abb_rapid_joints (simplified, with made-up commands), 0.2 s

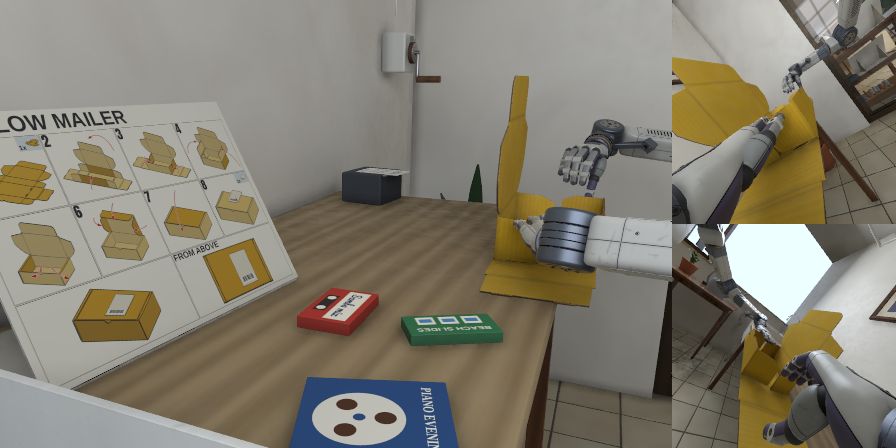R joints 20 52 -15 88 125 -72 -76, 510 -266 852, 13 58 -80, 20 78 60, 70, tips 14 5 125, 21 89 126, 4 90 126, -12 90 122, -27 92 108. L joints 37 49 -51 87 128 -50 -81, 536 148 781, 12 -52 -84, -17 82 -54, 29, tips 55 -104 74, 25 -142 98, 4 -153 102, -15 -144 98, -40 -123 85. Torso joints 612. Base. Camera 484 1091 1079, 40 -89 -24, -91 -41 0
T_ROB_R: MoveAbsJ [20.1,52.3,-15.3,87.9,124.7,-71.8,-76.3], v10, fine, tool0;
T_ROB_R: g_MoveTo 69.9;
T_ROB_R: Set_thumb [14.4,4.5,124.9];
T_ROB_R: Set_index [21.0,89.2,125.6];
T_ROB_R: Set_middle [3.8,89.6,125.5];
T_ROB_R: Set_ring [-12.5,90.4,122.0];
T_ROB_R: Set_little [-27.3,91.6,108.3];
T_ROB_L: MoveAbsJ [37.3,49.3,-50.8,87.0,127.5,-50.1,-81.4], v10, fine, tool0;
T_ROB_L: g_MoveTo 28.7;
T_ROB_L: Set_thumb [55.4,-104.0,74.1];
T_ROB_L: Set_index [25.3,-142.1,97.6];
T_ROB_L: Set_middle [4.4,-153.3,101.9];
T_ROB_L: Set_ring [-15.0,-143.8,98.5];
T_ROB_L: Set_little [-39.7,-122.7,85.2];
Set_torso [612.2];
Set_base [0.0,0.0,0.0];

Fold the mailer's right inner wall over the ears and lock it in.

T_ROB_R: MoveAbsJ [21.2,47.2,-14.0,72.6,130.2,-84.4,-89.5], v400, fine, tool0;
T_ROB_R: g_MoveTo 70.3;
T_ROB_R: Set_thumb [14.6,4.2,124.9];
T_ROB_R: Set_index [21.0,89.4,125.6];
T_ROB_R: Set_middle [3.8,90.3,125.5];
T_ROB_R: Set_ring [-12.5,90.2,122.0];
T_ROB_R: Set_little [-27.2,91.8,108.6];
T_ROB_L: MoveAbsJ [37.7,48.9,-51.8,86.1,126.4,-50.6,-81.1], v40, fine, tool0;
T_ROB_L: g_MoveTo 27.2;
T_ROB_L: Set_thumb [55.5,-103.9,74.1];
T_ROB_L: Set_index [27.3,-138.8,100.8];
T_ROB_L: Set_middle [4.4,-153.4,101.8];
T_ROB_L: Set_ring [-17.0,-135.1,107.4];
